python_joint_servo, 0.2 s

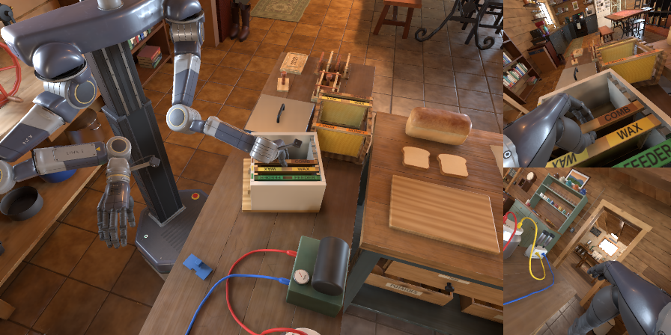R joints 75 71 -130 131 -19 -102 109, 410 -339 292, 44 -37 -82, 63 -52 57, 96, tips 15 -12 123, 21 106 124, 4 106 125, -13 107 122, -28 104 102. L joints -46 52 69 62 -90 -93 128, 509 241 169, 24 25 -94, 66 -75 -3, 15, tips 15 -32 124, 24 -62 125, 6 -62 125, -10 -43 56, -22 -42 51. Torso joints 704. Base. Camera 961 -434 1065, -44 48 -76, 74 67 -1
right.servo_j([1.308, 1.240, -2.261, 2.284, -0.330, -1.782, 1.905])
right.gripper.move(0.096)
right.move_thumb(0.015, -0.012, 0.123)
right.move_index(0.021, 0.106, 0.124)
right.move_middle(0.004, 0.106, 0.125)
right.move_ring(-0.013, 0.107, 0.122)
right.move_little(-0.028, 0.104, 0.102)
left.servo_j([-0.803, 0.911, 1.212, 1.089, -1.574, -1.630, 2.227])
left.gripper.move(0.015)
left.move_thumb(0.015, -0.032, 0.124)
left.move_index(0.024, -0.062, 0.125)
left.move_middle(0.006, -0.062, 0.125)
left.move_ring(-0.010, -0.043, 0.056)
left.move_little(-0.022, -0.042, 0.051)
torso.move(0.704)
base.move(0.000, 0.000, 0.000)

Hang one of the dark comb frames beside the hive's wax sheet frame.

left.servo_j([-0.802, 0.911, 1.211, 1.086, -1.574, -1.630, 2.229])
left.gripper.move(0.001)
left.move_thumb(0.016, -0.032, 0.124)
left.move_index(0.024, -0.061, 0.125)
left.move_middle(0.006, -0.061, 0.125)
left.move_ring(-0.010, -0.044, 0.056)
